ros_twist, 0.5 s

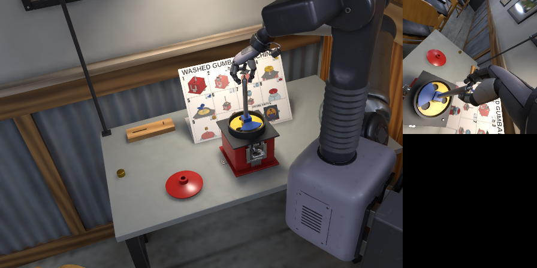R 514 -321 1089, -1 -1 -100, 78 63 -1, 21, tips 12 22 104, 20 56 105, 5 56 105, -9 34 55. Base. Camera -157 514 1715, 58 -53 -61, -73 -67 -11

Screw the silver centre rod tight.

twist: {linear: {x: 0.001, y: -0.002, z: 0.001}, angular: {x: 0.00, y: 0.01, z: 1.91}}
gripper: {position: 0.021}
thumb: {thumb_x: 0.000, thumb_y: 0.000, thumb_z: 0.000}
index: {index_x: 0.000, index_y: 0.000, index_z: 0.000}
middle: {middle_x: 0.000, middle_y: 0.000, middle_z: 0.000}
ring: {ring_x: 0.000, ring_y: 0.000, ring_z: 0.000}
cmd_vel: {linear: {x: 0.000, y: 0.000}, angular: {z: 0.000}}
